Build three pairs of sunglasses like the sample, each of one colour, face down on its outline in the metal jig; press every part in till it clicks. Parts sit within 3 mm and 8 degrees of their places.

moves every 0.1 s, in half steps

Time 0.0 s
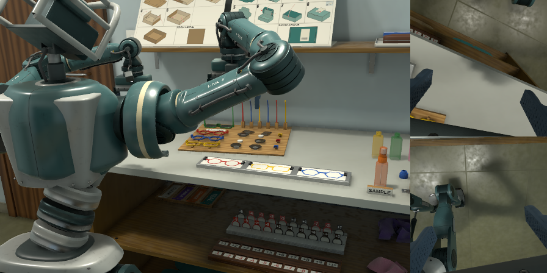C518 R516571522500600500598500482110e534533452 L439589580499600499402500519110e365547578

hold
B501500497
B504499490
B508497479
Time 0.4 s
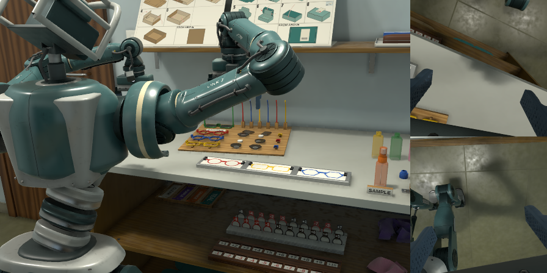C518 R516571521500600500598500481110e534533451 L440589580500600499402500520110e367547579

B512495469
B516494459
B519493450
B522491442
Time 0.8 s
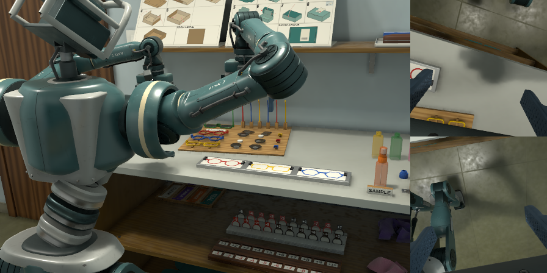C518 R524571515500600500595500469110e534533442 L456589582499600499405500532110e382547590

B525490436
B527489430
B528488425
B529487422
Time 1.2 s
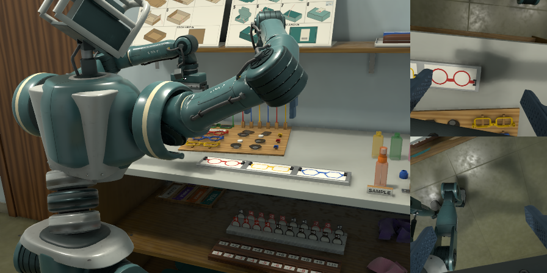C518 R538571499500600500585500448110e531533428 L487589580499600499415500553110e413547603

B530487420
B530487420
B531487419
B529488423
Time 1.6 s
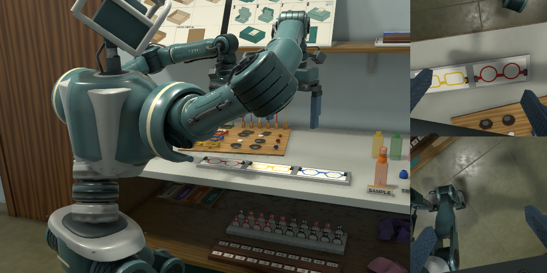C518 R546571482500600500572501431110e523533412 L514589572499600500428500570110e451547611

B528489426
B526490432
B523490438
B520491446
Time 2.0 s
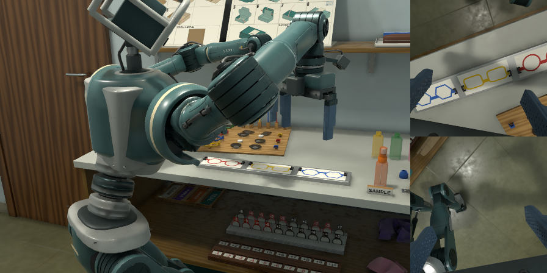C518 R551571462500600500555501416110e514534401 L540589558499600500446500584110e484547610

B518493453
B515495463
B511496472
B506498483
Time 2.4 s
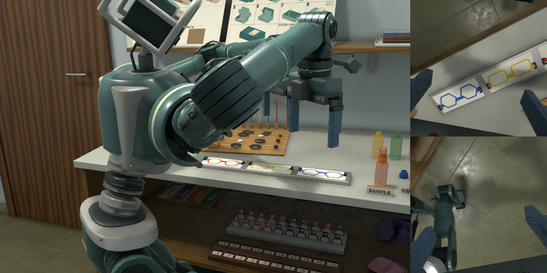C518 R552571453500600500546501411110e508533395 L551589549499600500455499589110e503547606

hold
hold
hold
hold
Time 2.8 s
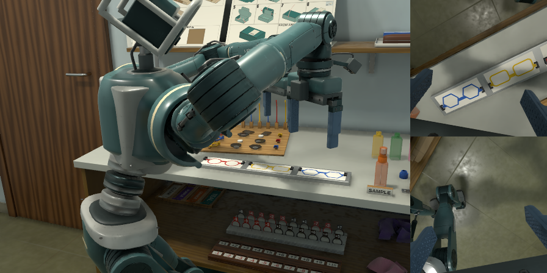C518 R552571452500600500545500411110e507533395 L551589549499600500455500589110e504547606

hold
R508510498500502500500 L490506521500496500460
R515518494500504500500 L481514546500492500460
R512514496500504500500 L471522571500488500460
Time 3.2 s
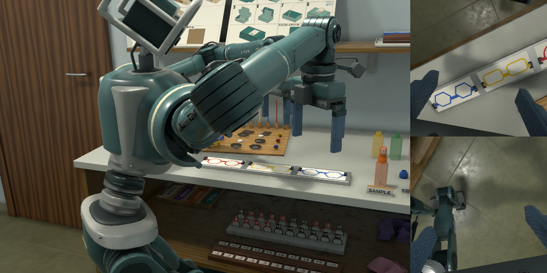C518 R554574452500600500544501410110e508534394 L548591555499600500452500588091e502548610

L464526588500484500460
L460526597500482500460
L459528600500482500466
L459528600500482500500
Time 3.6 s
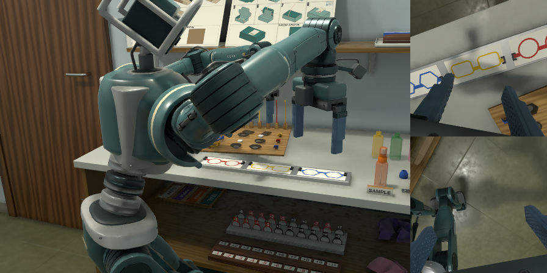C518 R554574452500600501543501410110e508535394 L540597576500600500441500581055e488553626

L458528598501480502500
L460528597501480502500
L461528599500482500500e418514542
L460528597500484500500
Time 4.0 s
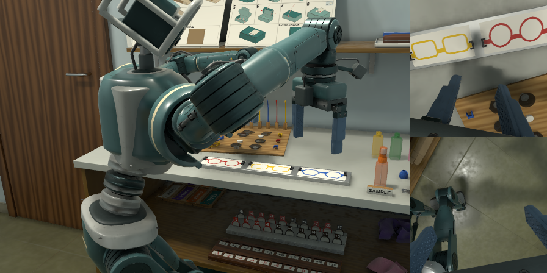C518 R554574452500600501543501410110e508535394 L531603597500600499430500572044e471558637

L459528600502482499500
L460528597503482501500
L460528597501482502500
L460530597500482500500
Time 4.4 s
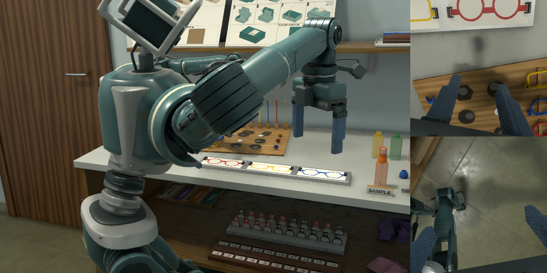C518 R554574452500600501543501410110e508535394 L522609618499600500421500562044e454562642

L461530599500482500500
L460530597500482500500
L460530597502482499500
L460532597502482499500
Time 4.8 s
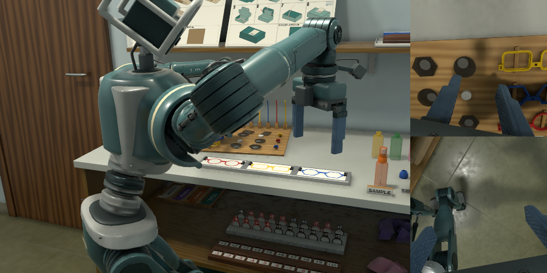C518 R554574452500600501543501410110e508535394 L515615636500600500414500552044e440565644

L460532597500482500500e460504500
L461534594500482500500e468502499
L461536594502482499500e475504499
L460538597502482499500
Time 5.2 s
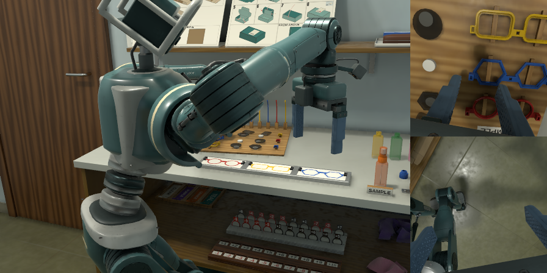C518 R554574452500600501543501410110e508534394 L506624660500600500408500538044e433566643

L462536596500482500500
L463534586501484502500
L470530574502486499500
L476524559502490499500
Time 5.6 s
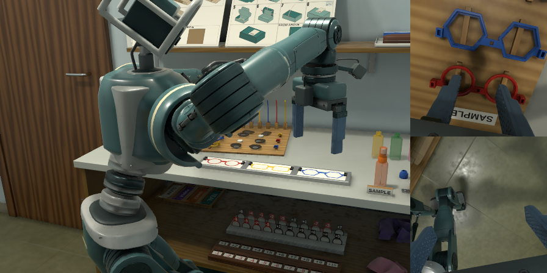C518 R554574452500600501543501410110e508534394 L498631678500600500404500527044e432568643

L484518540502492499500
L492510520
hold
hold
hold
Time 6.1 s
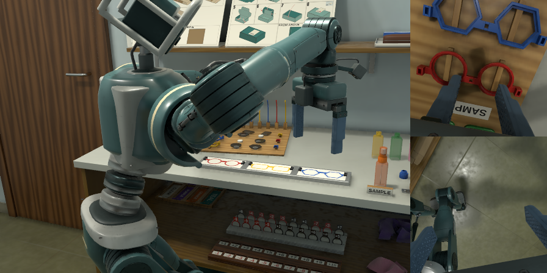C518 R554574452500600500543501410110e508534394 L497632681500600500403500525044e432568643

L507510496499500503500
L511520495499502503500
L511524495
L507522496498502501500
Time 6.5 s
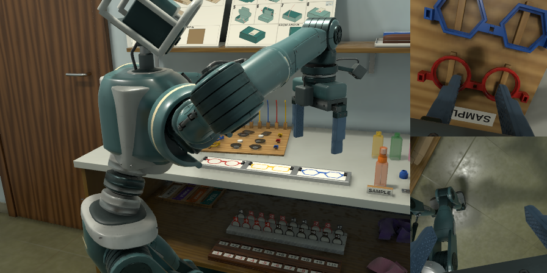C518 R554574452500600500543501410110e508534394 L498636680499600500403499526044e434569643

L505518497
L502514499
L500508500
L500504500
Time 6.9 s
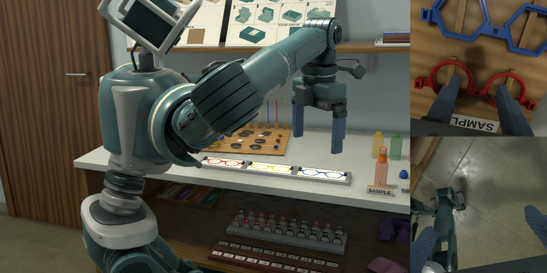C518 R554574452500600500543501410110e508534394 L499639680499600499404499526044e435570643

hold
hold
L500500500500500500478
hold
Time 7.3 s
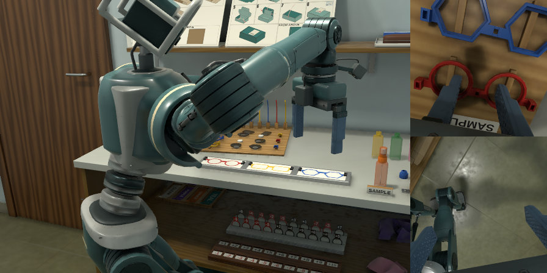C518 R554574452500600500543501410110e508534394 L499639680499600499404499526042e436570643

hold
hold
hold
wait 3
L502480499
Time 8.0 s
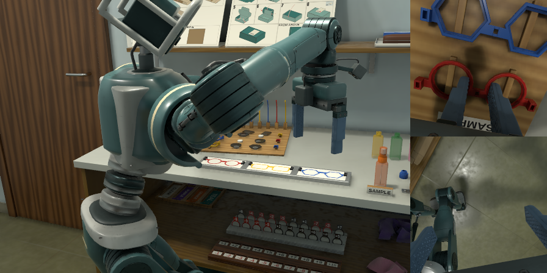C518 R554574452500600500543501410110e508534394 L499639680499600499404499526025e436570643

L502460495
L503458471
L506470445500502500500
L509482421500504500500
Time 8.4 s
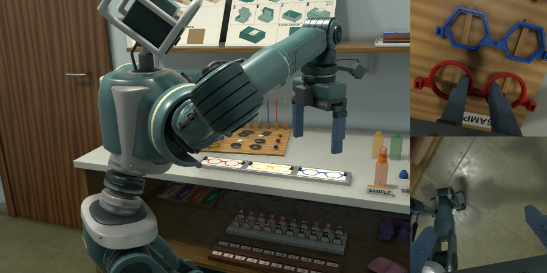C518 R554574452500600500543501410110e508534394 L500632674499600500404499527025e432568643

L510492405500504500500
L512498397498504501500
L512498397498504501500e494492501
L512498395498506501500
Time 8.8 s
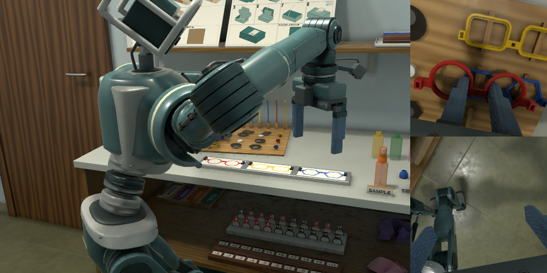C518 R554574452500600500543500410110e508534394 L502630653498600500405499530025e429568643

L512498397
L512500397500504500500
L514500396500506500500
L512502397
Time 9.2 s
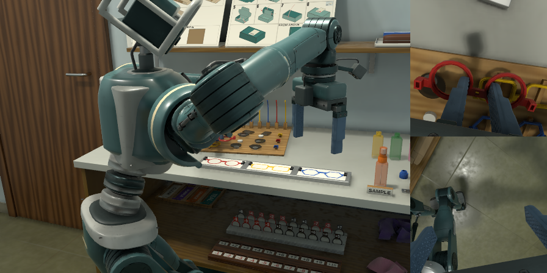C518 R554574452500600500543500410110e508534394 L504630631499600500406499534025e431568643

L512504397498504501500
L513508399498504501500
L513510399500506500500e555500503
L511512407
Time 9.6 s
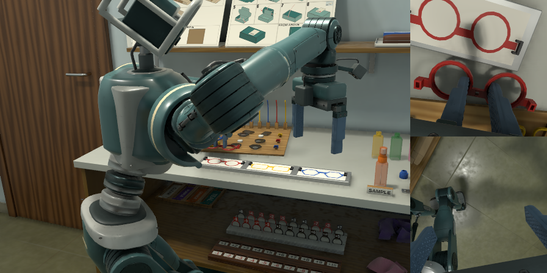C518 R554574452500600500543500410110e508535394 L507631609498600500407498537025e442569644

L510510419499504498500
L507510440
L505508461498502501500
L502504479
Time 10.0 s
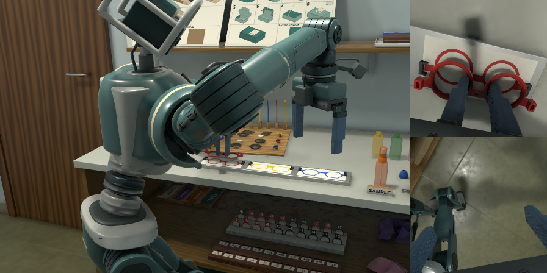C518 R554574452500600500543501410110e508535394 L508633595499600500408499538025e451570643

hold
L500500500
hold
L500502500
L500510500
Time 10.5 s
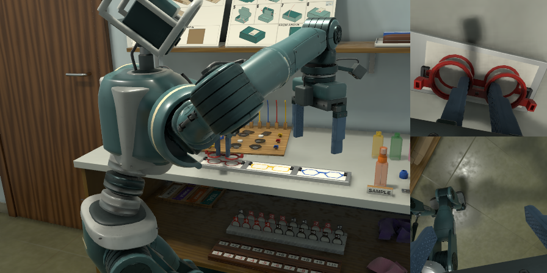C518 R554574452500600500543501410110e508535394 L508634595498600500408498539025e452570643

L499518498
L500518500
L500512500501500497500
L500512500
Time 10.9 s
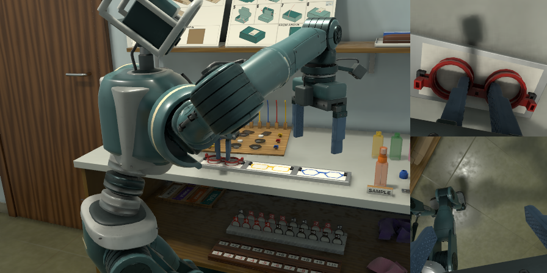C518 R554574452500600500543501410110e508535394 L508637594499600500408499539025e452572643

L498512501500500500500
L500510500
L500506500
L500504500
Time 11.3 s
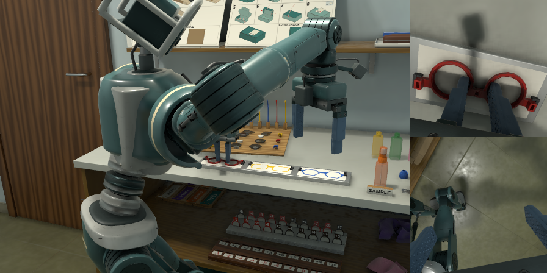C518 R554574452500600500543501410110e508535394 L508639594499600500408499539025e452573642

hold
hold
L500502500500500500510
L500502500500500500509
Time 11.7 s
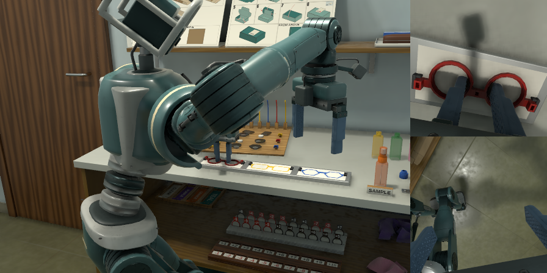C518 R554574452500600500543501410110e508535394 L508639594499600500408499539035e452573642

hold
hold
L500488500
L500466500
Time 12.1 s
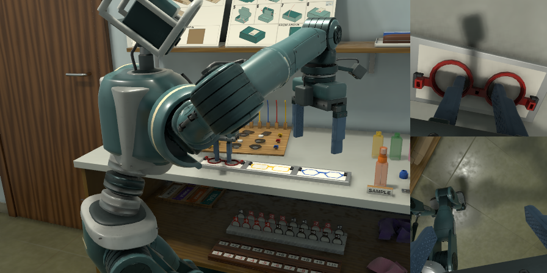C518 R554574452500600500543501410110e508535394 L508637594499600500408499539034e452573642

L504456507500494500500
L514462518500482500500
L523476531500472500500
L528488537500466500500
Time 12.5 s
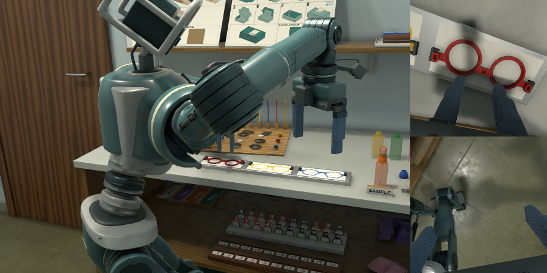C518 R554574452500600500543501410110e508535394 L512630599499600500403499525034e451570643

L529496539500464500523
L530498541500462500500
L530500541500462500500
L530500541502462499500
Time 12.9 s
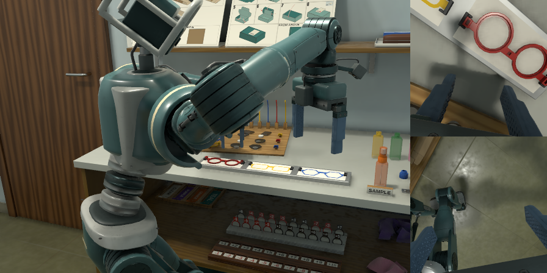C518 R554574452500600500543501410110e508535394 L518630608499600499400498497057e452570643

L530498541502462499500
L531498543500462500500e513492498
L530498541500462500500
L530498541502462499500
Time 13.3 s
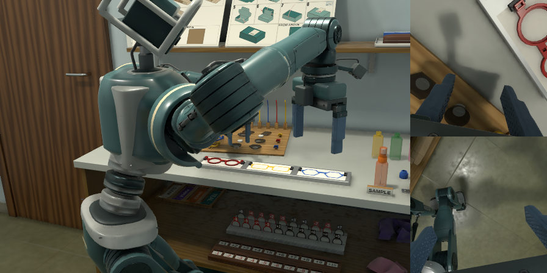C518 R554574452500600500543500410110e508534394 L525630616498600500405498468057e455569642

L530498541502462499500
L531498543500462500500
L530498541499462498500
L530500541499462498500
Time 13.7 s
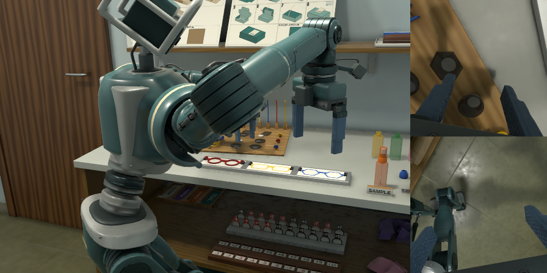C518 R554574452500600500543501410110e508534394 L531630625499600499418499443057e458569642

L530502541502462499500
L530502541502462499500
L530504541500462500500
L531506543500462500500
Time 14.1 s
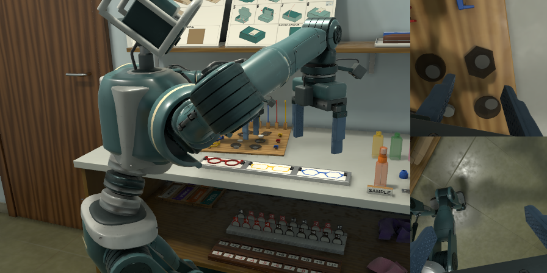C518 R554574452500600500543501410110e508534394 L537630633499600499435499424057e463570640

L530506541500462500500
L530508541502462499500
L529508539502464499500
L527510536502468499500
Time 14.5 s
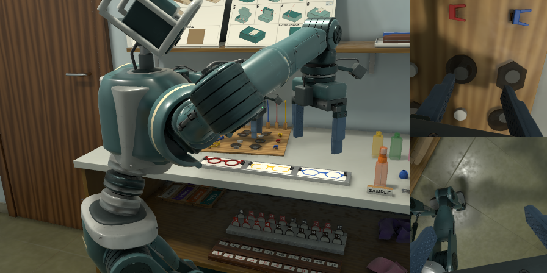C518 R554574452500600500543501410110e508534394 L544632642499600500458499409057e469571638

L523508531500472500500
L515506521500480500500
L508504512502488499500
L503502505
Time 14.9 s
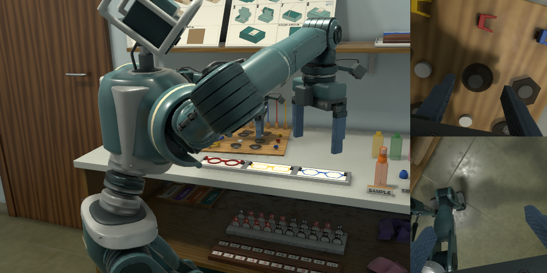C518 R554574452500600500543501410110e508534394 L547633647499600500474500403057e474572636

L501500502500500500500
hold
hold
L500508500500498500500
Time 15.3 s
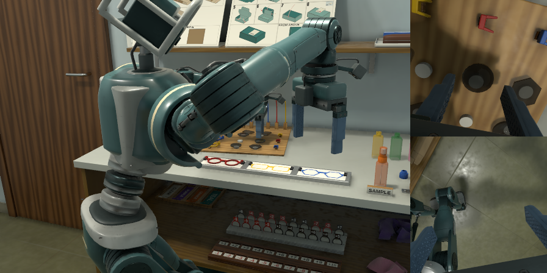C518 R554574452500600500543501410110e508534394 L547633647499600500474499403057e474572636

L501518502500494500500
L501524502500494500500
L501520502500494500500
L500516500
